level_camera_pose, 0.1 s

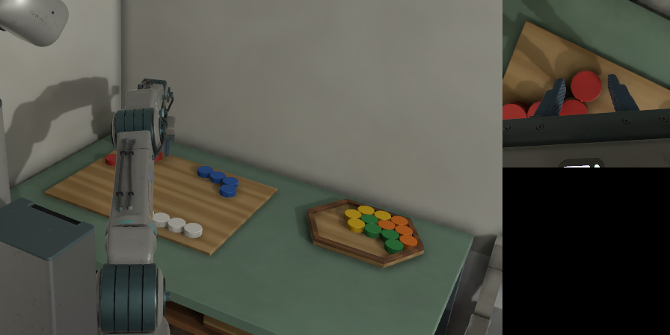R -198 869 1729, -2 92 39, 100 0 6, 57. Base. Camera 901, 4 46 89, 100 -8 0
R450717682498592539600500506057 B500500500

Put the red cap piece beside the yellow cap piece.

R450717682498592539600500505057
